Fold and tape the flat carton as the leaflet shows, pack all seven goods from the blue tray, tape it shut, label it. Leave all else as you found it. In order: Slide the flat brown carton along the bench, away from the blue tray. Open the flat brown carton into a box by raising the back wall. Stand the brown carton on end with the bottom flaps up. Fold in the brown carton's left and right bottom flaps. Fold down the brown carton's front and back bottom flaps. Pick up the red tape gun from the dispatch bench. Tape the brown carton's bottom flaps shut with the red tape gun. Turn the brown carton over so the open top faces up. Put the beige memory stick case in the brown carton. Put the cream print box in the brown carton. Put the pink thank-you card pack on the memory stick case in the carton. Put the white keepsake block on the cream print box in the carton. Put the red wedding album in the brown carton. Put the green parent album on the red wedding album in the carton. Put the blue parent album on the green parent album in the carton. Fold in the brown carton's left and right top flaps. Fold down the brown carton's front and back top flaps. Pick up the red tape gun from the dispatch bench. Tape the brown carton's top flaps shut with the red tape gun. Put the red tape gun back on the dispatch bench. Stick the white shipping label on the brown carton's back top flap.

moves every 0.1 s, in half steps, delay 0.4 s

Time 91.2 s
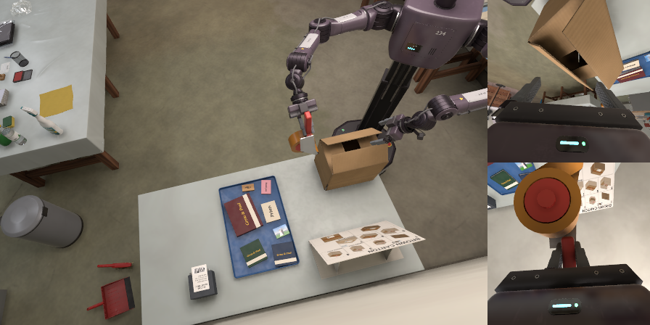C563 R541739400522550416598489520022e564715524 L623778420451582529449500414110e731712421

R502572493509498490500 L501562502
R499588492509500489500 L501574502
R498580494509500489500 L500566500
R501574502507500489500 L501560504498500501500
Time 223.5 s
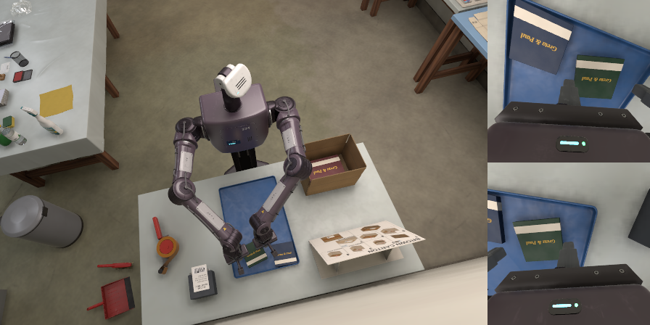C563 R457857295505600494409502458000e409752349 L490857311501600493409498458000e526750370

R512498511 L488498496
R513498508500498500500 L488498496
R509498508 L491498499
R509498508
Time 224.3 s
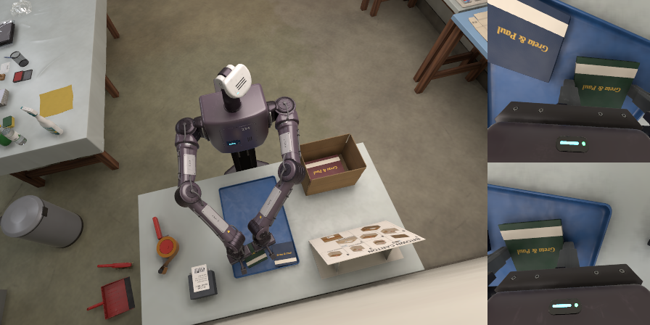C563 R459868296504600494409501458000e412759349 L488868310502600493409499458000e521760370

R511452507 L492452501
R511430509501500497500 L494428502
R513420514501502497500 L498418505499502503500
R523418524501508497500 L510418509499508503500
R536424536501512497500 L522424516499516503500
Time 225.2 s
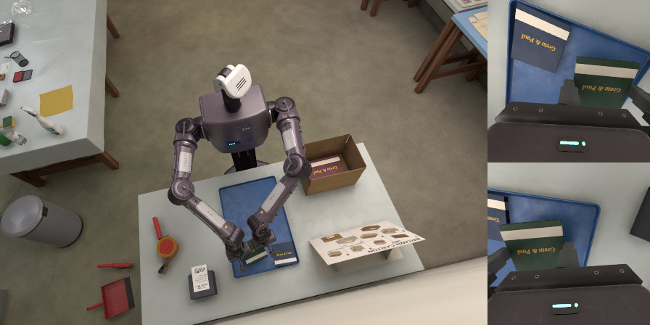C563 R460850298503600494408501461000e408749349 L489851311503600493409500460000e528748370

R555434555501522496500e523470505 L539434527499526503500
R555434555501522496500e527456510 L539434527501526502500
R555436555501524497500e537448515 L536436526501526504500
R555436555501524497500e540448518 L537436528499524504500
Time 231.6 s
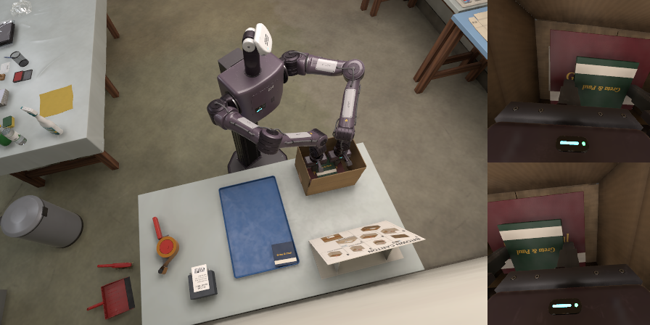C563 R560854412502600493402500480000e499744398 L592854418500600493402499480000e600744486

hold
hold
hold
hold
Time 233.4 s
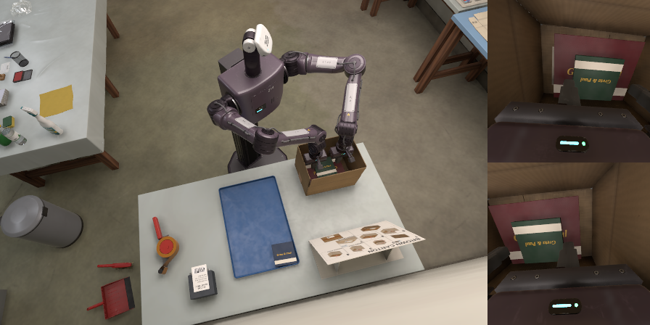C563 R559841411503600493402502480000e494736395 L592841418499600492402498480000e601739491

R476412472500496500500e461440511 L477412476500496500500e470448481
R457442447500492500500e447452495 L457442455500492500500e461456454
R439468419500488500500e436474473 L440466436502488499500
R430486406500486500500e431488464 L429484423500486500500
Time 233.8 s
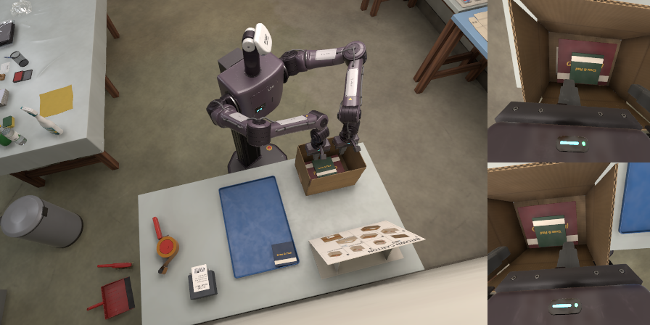C563 R559815412503600493402502480000e488721397 L592815418499600492402498480000e599727496

R428492402500486500500e430494467 L426492420500486500500e449494418
R430490406500486500500e430504469 L427490423500486500500e436490418
R429488408500486500500 L428488425500486500500e430498420
R432490413500488500500 L432490432498488501500e434508425
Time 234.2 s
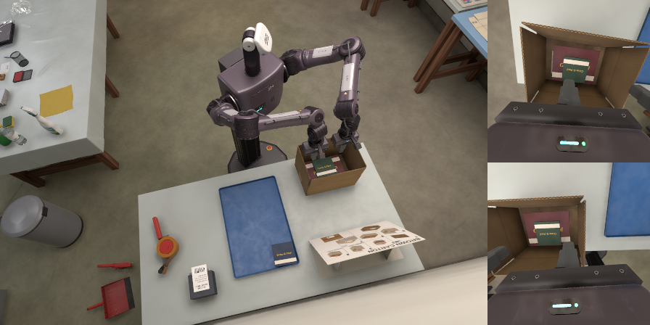C563 R551801401504600493403502474000e476711395 L584801410500600492403498474000e592717488

R459494448 L457494460497492499500
R487498486498498501500 L486498490
hold
hold
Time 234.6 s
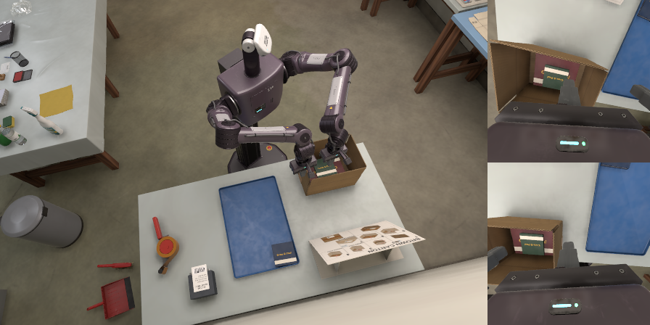C563 R535799379505600494407502464000e459710388 L568799391500600493407498464000e579716471

L501498504
hold
B501497498
B505489492
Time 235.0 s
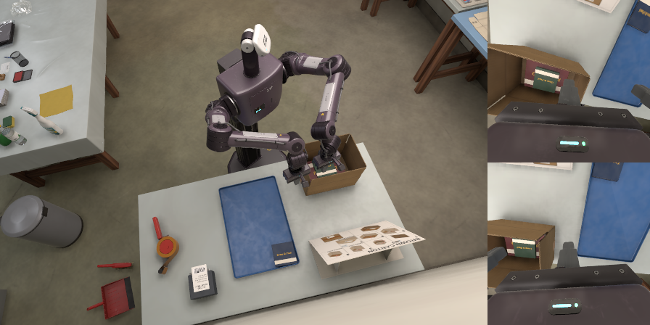C563 R530798372505600494408502461000e454710387 L563798386501600492408498460000e574716466

B510477484
B514465476
R490502489502500499500 B517456469
B520450464
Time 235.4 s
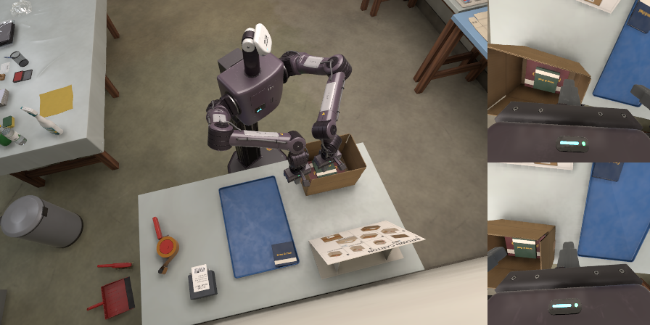C563 R530798372505600493408502461000e453710386 L563798385501600492408498461000e573716465

R494498500 B521446461
L501496508500500500500 B521445461
B520449464
B518455468
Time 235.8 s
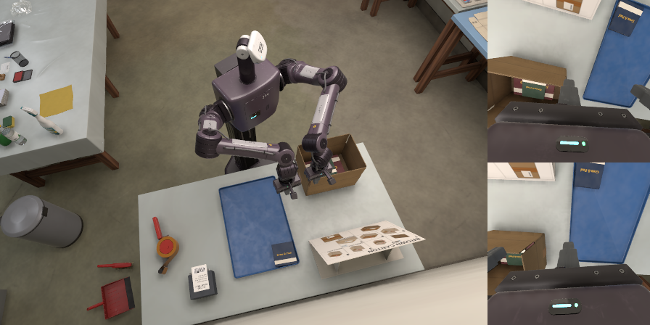C563 R514798355504600493405501468000e438710375 L548798367500600492406497467000e563717445

B515463473
L506498506 B511472479
B507483487
hold
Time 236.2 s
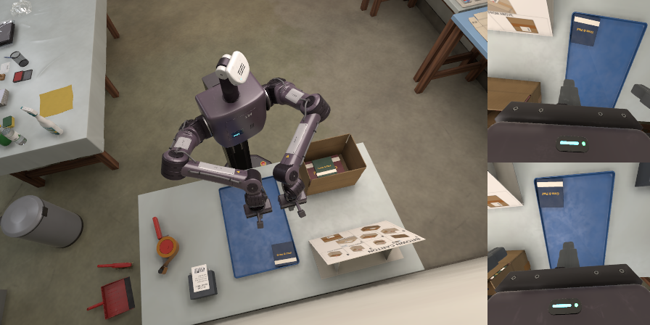C563 R482798329504600493402502479000e410710359 L517798337500600492402498479000e543716414

hold
R487530505 L521544487494500500510 B500500500
R463564496 L529590461489500498517
R449580486 L523612444488500496500
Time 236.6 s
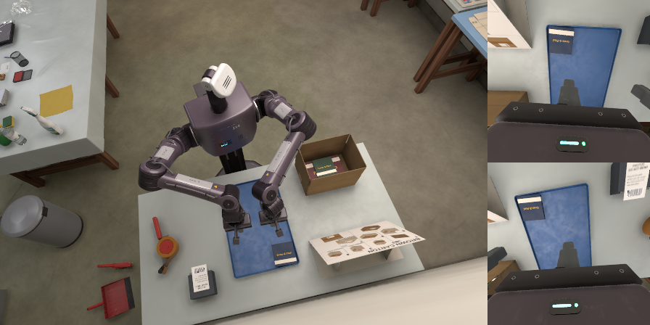C563 R463798317503600493401502486000e395710352 L499798322499600492401498485000e531716398

R451578487e471550476 L523610444488500496526
R454574497e469556477 L530606452486500496500
R461568503e468558479 L533602459486500496517
R467558503e475550483 L531600466487500498500
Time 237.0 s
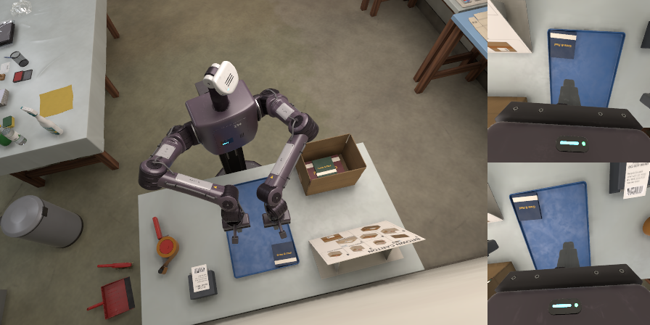C563 R461805318502600492401501485000e391713350 L504808320499599488401498485000e531722395

R473548501e486534490 L524598471489500498500
R481532500 L516594480
R489516499 L507590489496500499500e481584487
R496504501 L503578497e485580493
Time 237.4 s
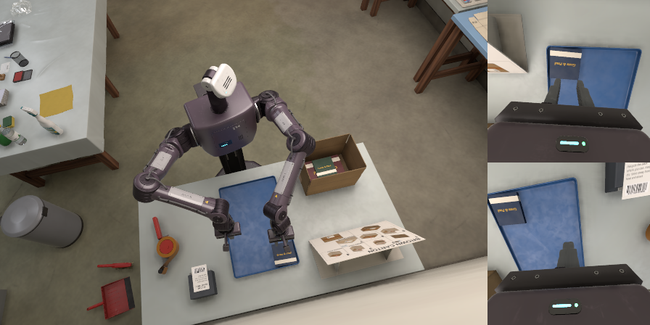C563 R450822315503600493401502486000e383725345 L509832307502598480401499486032e530736389

L501568504e477562493
L499548504
L499528504
L499512504
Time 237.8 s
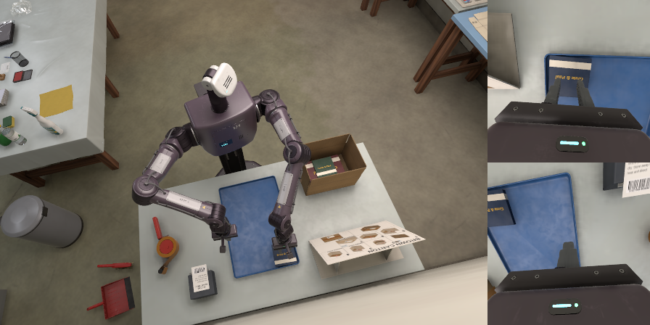C563 R446830315503600493401502486000e380729344 L513853302503597475401500485032e528752386

hold
hold
hold
hold
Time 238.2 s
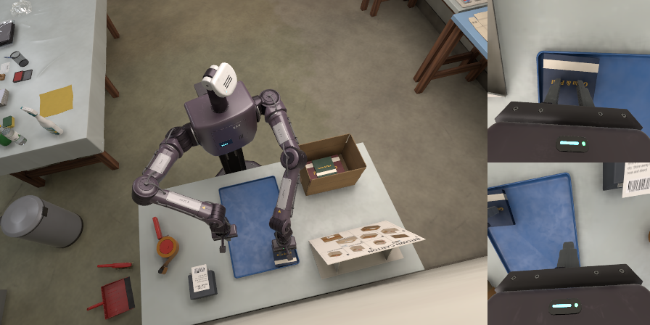C563 R446830315503600493401502486000e380729344 L513864302504597474401500485032e524761385

R503498501
R505498502
hold
hold
hold
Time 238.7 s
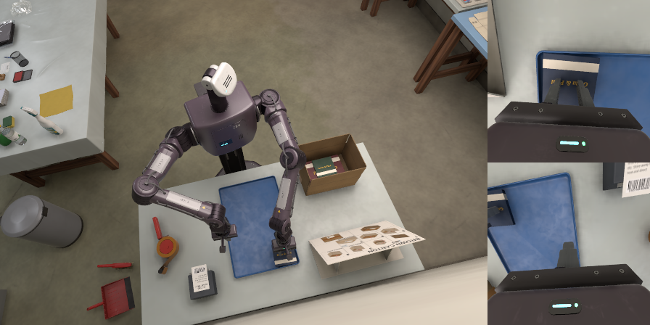C563 R446830315503600493401502486000e380729344 L513864302504597474401500485032e524761385

L484504514
L463504523
L453504529
L453504529
L453504529
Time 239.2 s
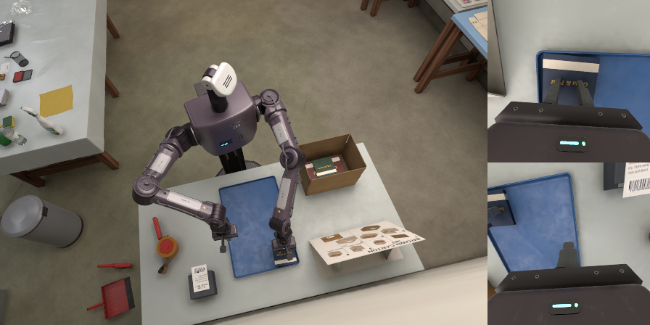C563 R446830315503600493401502486000e381729344 L513864302504597474401500485032e524761385

L452504527
L452504527
L452504527
L452504527
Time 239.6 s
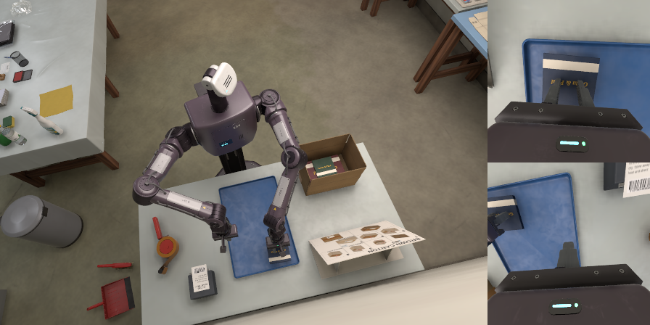C563 R446830315503600493401502486000e381729344 L504864306504596474401500485032e525760385

L456498526501500502477
R503500501 L473476520
R509504501 L497450510503500501468
R530516500 L522444507507500502500
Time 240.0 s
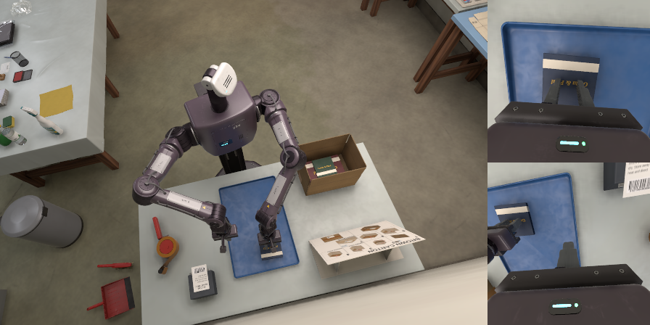C563 R446830315503600493401502486000e381729344 L494864311504596474401500485032e524759385

R554530496 L539454510511500502500
R569542491 L550462510514500504500
R576548489 L556466510516500505500
R579550490 L558466510518500504500
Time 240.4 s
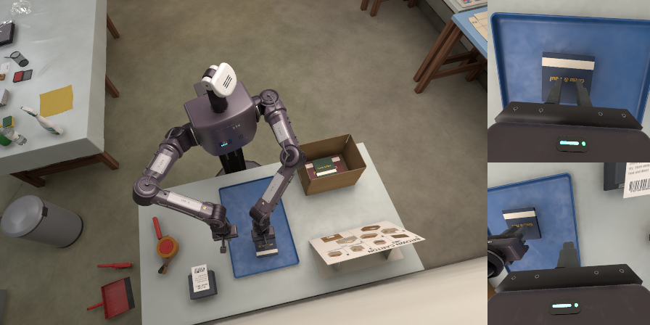C563 R447830315503600493401502486000e381730344 L488859314503597474401500485019e525756385

R573546492 L553466512516500505500
R544528498 L531478511510500503500
hold
hold
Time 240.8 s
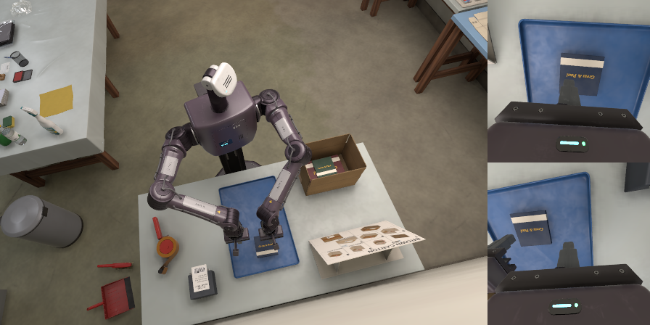C563 R461840312503600493401502486000e397735340 L499851315501599485401498485000e530750387

hold
R498498501
hold
L503500503
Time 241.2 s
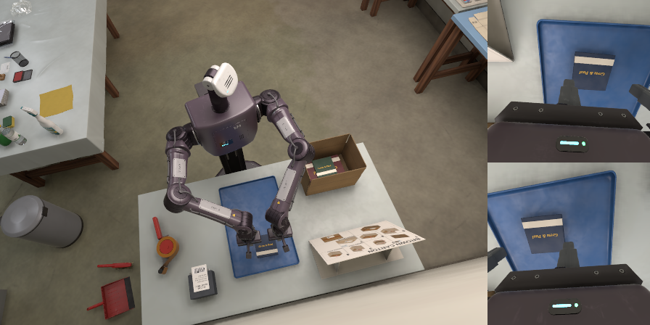C563 R472846311503600493401501486000e407741339 L506846316498600492401497485000e531748387

R498498501 L505502502
hold
hold
hold
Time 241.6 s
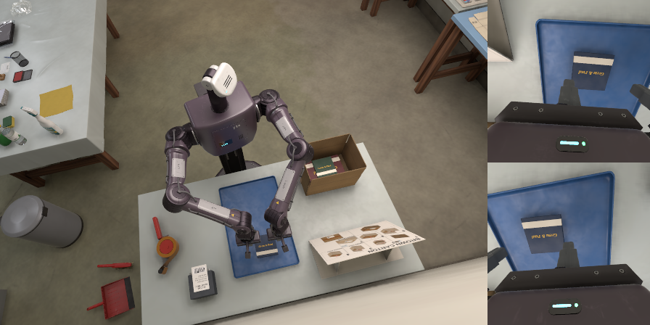C563 R471846311503600493401502486000e407741339 L506846316499600492401498485000e531748387

R502536499500498500500 L500534500
R502572495 L501568497
R501582497e532550500 L501578497
R502570499e528540501 L499568498
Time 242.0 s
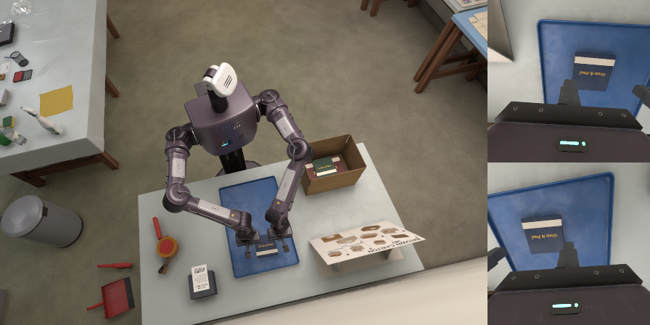C563 R471846311503600493401502486000e407741339 L507847316499600492401498485000e531748387

R499552503e520538502 L499552503
R499536504e511540501 L500536506
R506518504e511528502 L493516504
R510504505e513520502 L488504502
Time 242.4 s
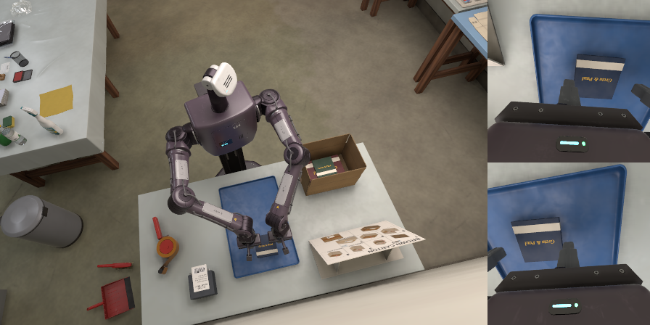C563 R471859310503600493401502485000e411748339 L507859315499600493401498485000e527756386

R516496503e516514503 L487496500
R513500506 L486500503
R511500507 L489500504
L489500504501500502500
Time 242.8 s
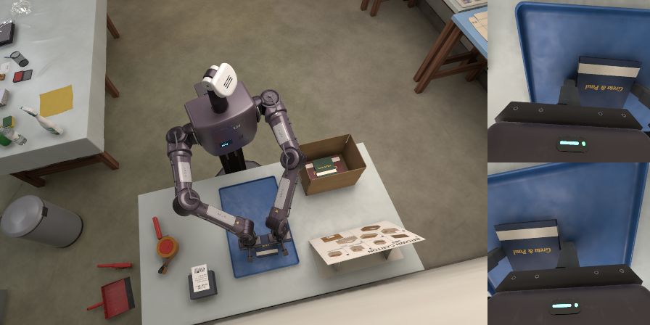C563 R472868310503600493401502485000e413755339 L506868315499600493401497485000e524762385

hold
hold
R510478505 L489478504
R510452505 L489454504
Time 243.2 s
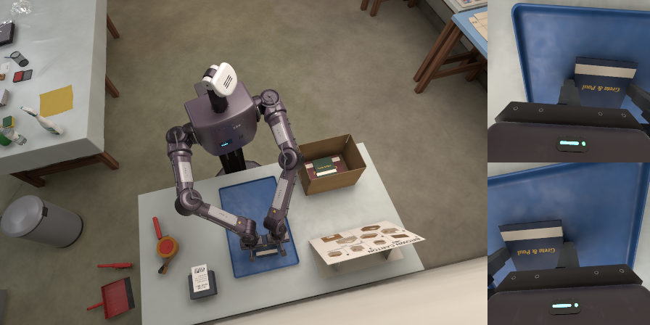C563 R473868310502600493401501485000e415756340 L505867315500600492401499484000e522762385

R511428507 L491430503
R512418511 L492418507
R522414520501504497500 L502416512499506503500e526446508
R533416529501506497500 L513420521499510504500e530440515
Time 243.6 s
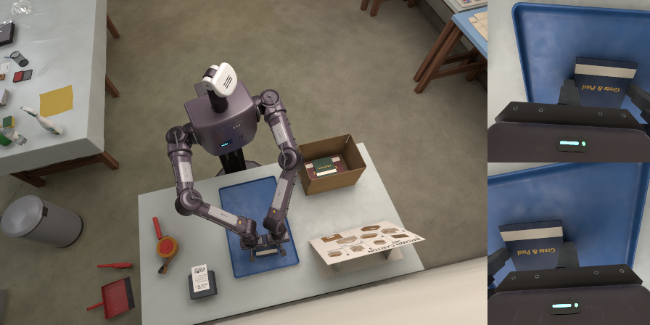C563 R473866310502600493401500485000e414755340 L505866315500600493401499484000e523761385

R545420538501508496500 L524422526499510504500e539448521
R548424543501510496500 L529424530499512504500e543454526
R550424546501512497500 L532426531501514504500
R550426546501512497500 L529426530501514504500
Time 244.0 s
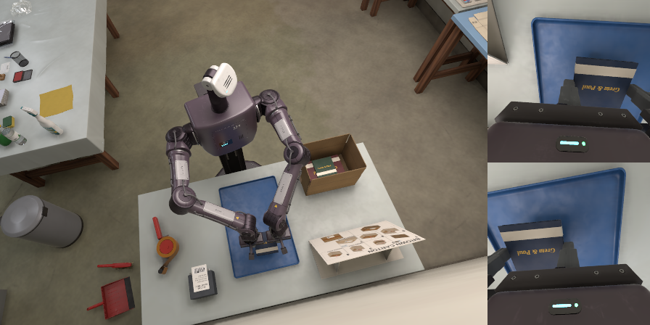C563 R474850311501600493401500487000e411746339 L506850316500600492401499486000e529750386

R549424545499510496500e536462517 L529426530499512503500
R547424545499510496500e538448525 L527426531499514503500
R550424546501512496500e540442531 L527426531501514504500
R550424546501512496500e544444536 L527426531501514504500
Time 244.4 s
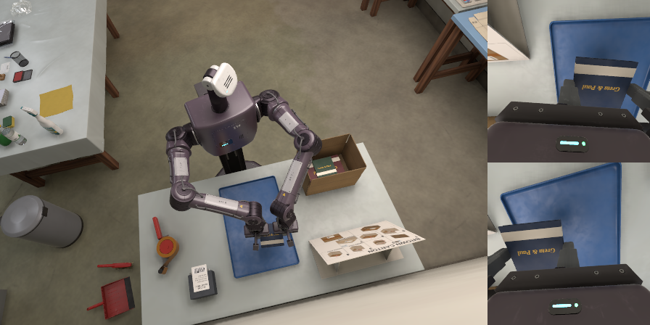C563 R482834319501600493400501495000e414739341 L514834321499600493400499494000e539738393

R549426545501510496500e541444541 L527426531501514504500
R548426543501510496500e540450541 L527426531501514504500
R548424543499512496500e539452546 L526426531501514504500
R543428540499512496500e536462545 L522432528501512502500
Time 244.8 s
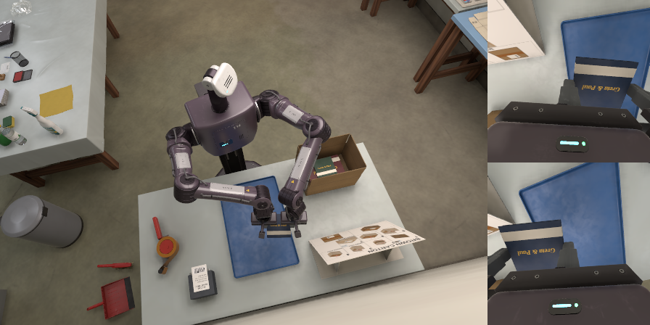C563 R491819328500600493400500504000e421728346 L523819327499600492400499503000e547728401

R530454526 L509456520
L494482508501504504500
hold
hold
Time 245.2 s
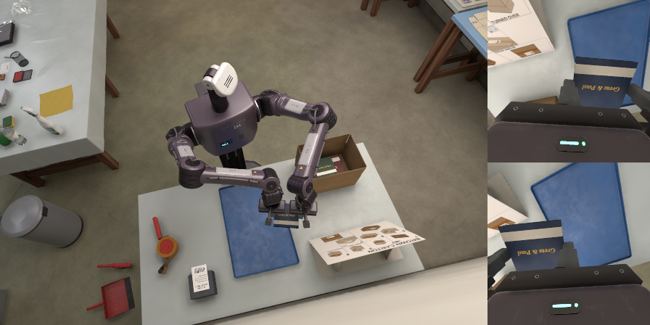C563 R500804337499600493401500513000e428716355 L532803333498600493401499512000e552720411

hold
hold
B498504505
B492514516
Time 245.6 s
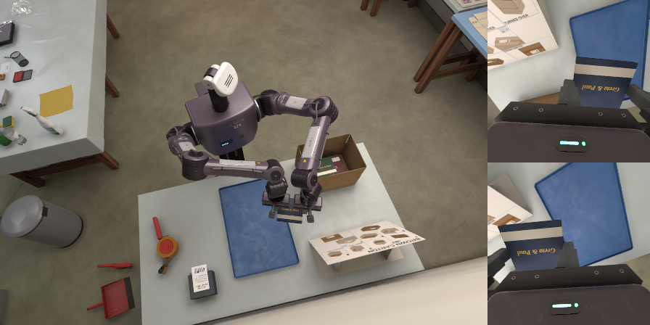C563 R503798340499600493401500516000e431713359 L535798336498600493401499515000e552718413

B484526530
B477536543
B472544553
B469548558
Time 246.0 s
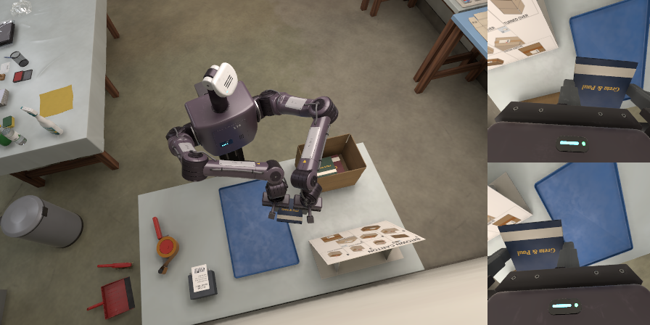C563 R504798341499600493401500515000e432713359 L536798336498600493401499514000e553718415

B468549559
B470546556
B474540550
B479532540
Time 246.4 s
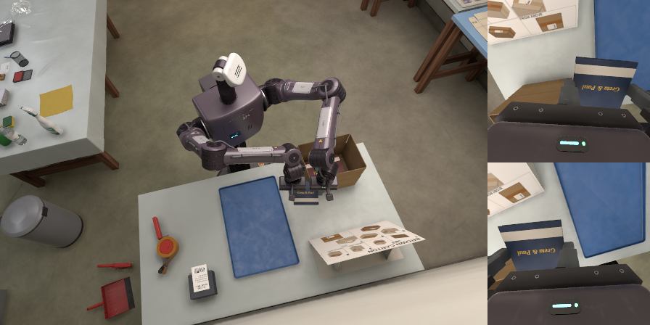C563 R527798363500600493400500503000e453713373 L559798363499600493400499502000e567717443

B486523528
B493511513
L484500491
hold
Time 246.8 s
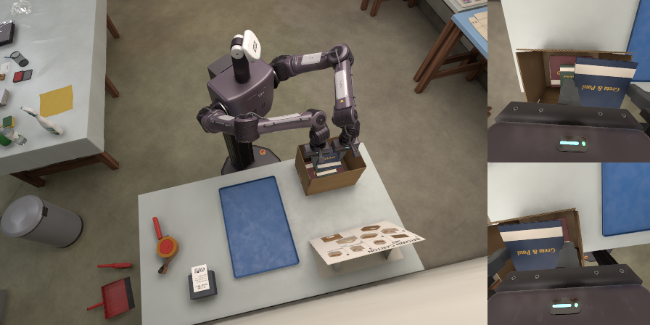C563 R555798401501600492401500486000e479713396 L586798406500600492401498485000e579717484

hold
hold
hold
hold
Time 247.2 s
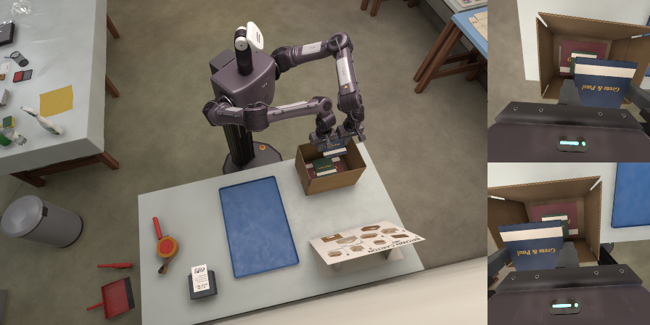C563 R561798413501600492402500480000e486713404 L592798419500600492402498479000e581718497

hold
hold
hold
hold
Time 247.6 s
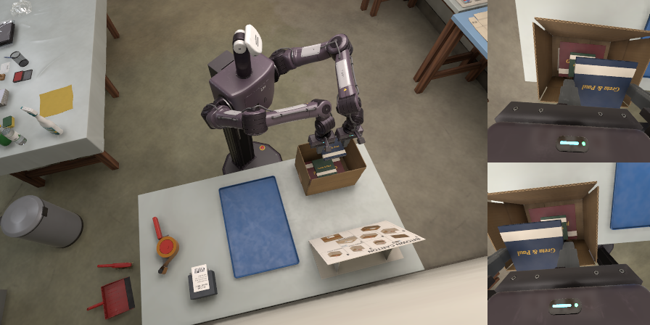C563 R560798411502600493402500481000e486713404 L591798418500600493402499480000e581718497

hold
hold
hold
hold
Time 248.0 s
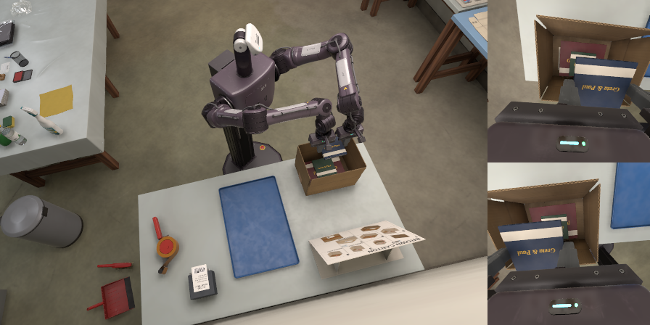C563 R561798412502600493402500481000e486713404 L592798418500600492402499480000e581718497

hold
R503518503 L484520497
R503542503 L484544497
R505558502 L486562496
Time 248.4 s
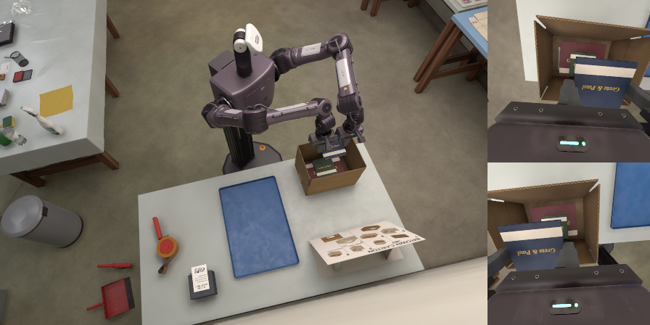C563 R561798412502600493402500481000e486713404 L592798418500600492402499480000e581718497

R507568502 L488570496
R505576502 L487576498
R503578503 L485580499
R503580503 L485582499
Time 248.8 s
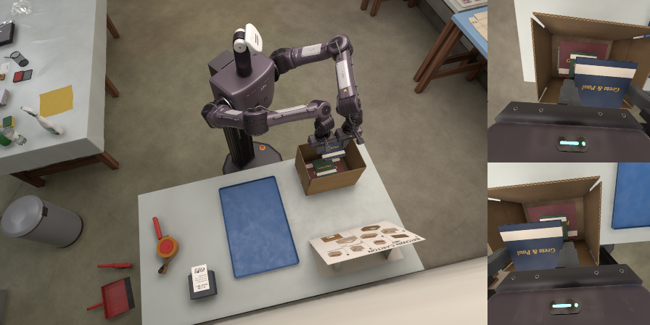C563 R560803412502600493402500480000e487715403 L591803418500600492402499480000e582720497

R505580502 L485582499
R505580502e522546503 L487582498
R505580502 L487582498
R505572502 L487574498
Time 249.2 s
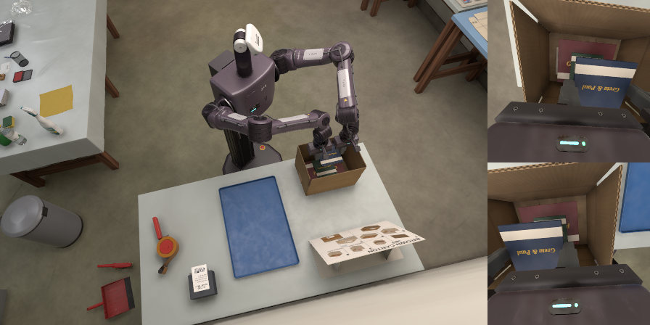C563 R560820412502600493402500480000e490724400 L592820418500600493402499480000e585728495

R505562502 L485564499
R505546502 L485548499e495526479
R503532503 L487534498
R501514502 L490516497
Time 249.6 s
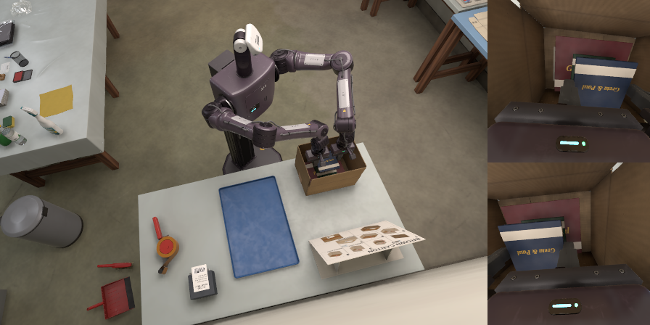C563 R560839412502600493402500480000e494734399 L592838418500600493402499480000e587737492

R496502501 L496504499
R492498501 L501498502
R489496499 L503498503
hold
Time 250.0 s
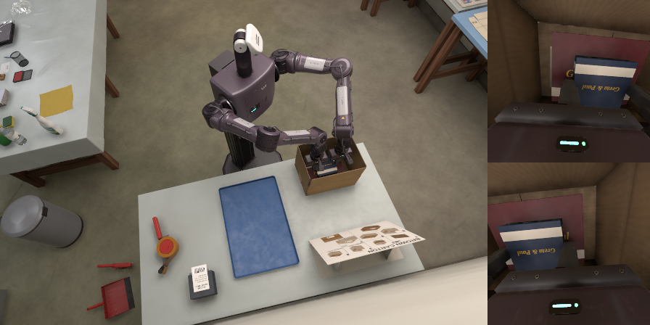C563 R560850412502600493402500480000e496742399 L592850418500600493402499480000e586743489

hold
L498498501
hold
hold
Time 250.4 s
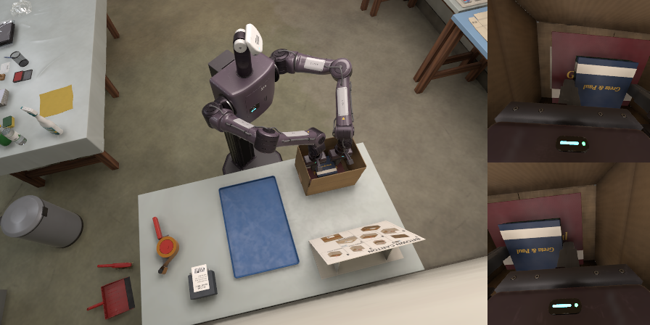C563 R559851412503600493402502480000e495742398 L592850418499600492402497480000e587744489

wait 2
R496500499 L496496499
R494498500
L496496499
R496498501
hold
L496498501
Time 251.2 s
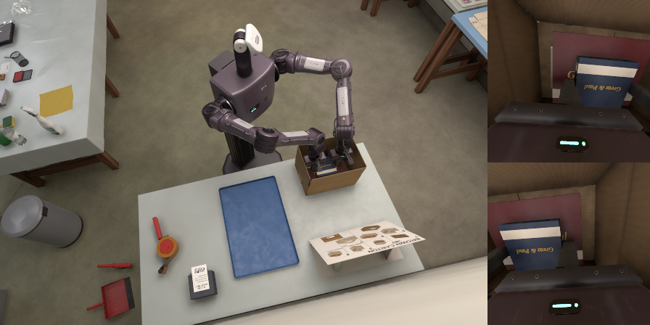C563 R559851412503600493402502480000e495742398 L592850418499600492402497480000e587744489

R496488501 L496486501
R496458499 L496458501
R497426499 L496428501
R496400501e484442503 L496400501
R496386501e481434506 L496384501
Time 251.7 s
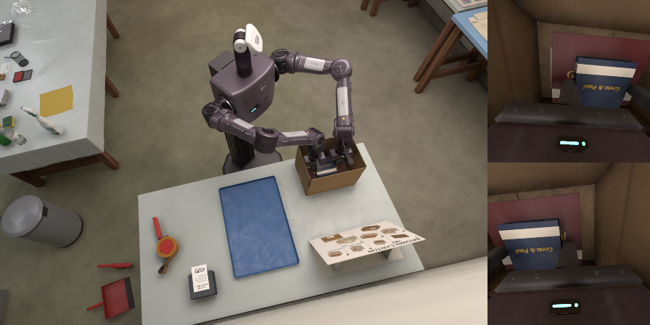C563 R559851412503600493402502480000e495741398 L592850418499600492402497480000e587744489

R496378501e478436510 L498378501
R496378499e477438514 L497376499
R497378499 L496376499
R497398499 L496396501
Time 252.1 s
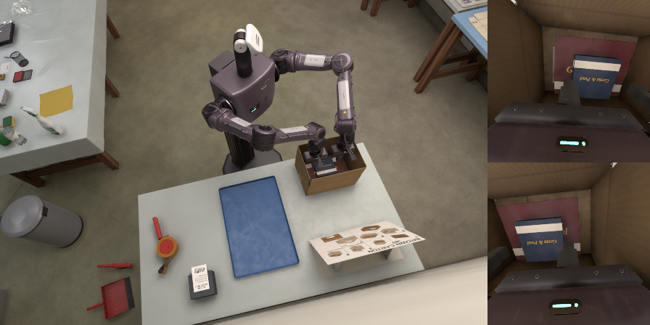C563 R559836412504600493402502480000e492732397 L592836418499600492402497480000e587736493

R496446501 L496446501
R498486501
hold
hold
